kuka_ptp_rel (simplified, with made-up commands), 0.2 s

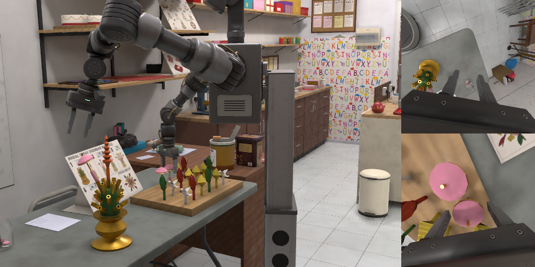R joints 69 58 -121 69 -40 5 56, 429 -578 124, 0 0 -100, 77 -64 0, 84. L joints 124 40 -124 116 -73 0 102, 534 344 496, 28 16 -95, 81 50 32, 41. Torso joints 932. Base. Camera -47 1760 769, 13 -97 -19, -99 -13 -2

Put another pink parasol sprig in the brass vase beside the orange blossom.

R: PTP_REL {A1 -0.16, A2 -0.06, A3 0.16, A4 -0.26, A5 0.00, A6 0.14, A7 0.37}
R: GRIP(44.3)
L: PTP_REL {A1 0.01, A2 -0.03, A3 0.01, A4 0.03, A5 -0.02, A6 0.01, A7 0.05}
